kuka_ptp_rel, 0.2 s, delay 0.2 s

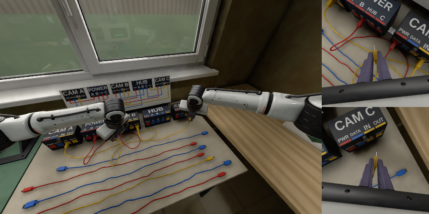R joints 89 22 -104 79 69 -69 78, 619 -129 85, 38 -9 -92, -23 -97 0, 12. L joints 71 46 -83 113 58 -105 130, 448 276 88, 16 36 -92, 91 -40 0, 12. Torso joints 289. Base. Camera 155 7 562, 76 7 -65, 9 -100 0

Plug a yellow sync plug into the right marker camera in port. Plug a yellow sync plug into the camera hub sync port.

R: PTP_REL {A1 -0.50, A2 1.61, A3 0.42, A4 -1.41, A5 2.26, A6 3.61, A7 -11.26}
R: GRIP(0.0)
L: PTP_REL {A1 1.53, A2 -6.84, A3 -1.41, A4 -4.95, A5 -0.73, A6 1.94, A7 -5.07}
L: GRIP(0.0)
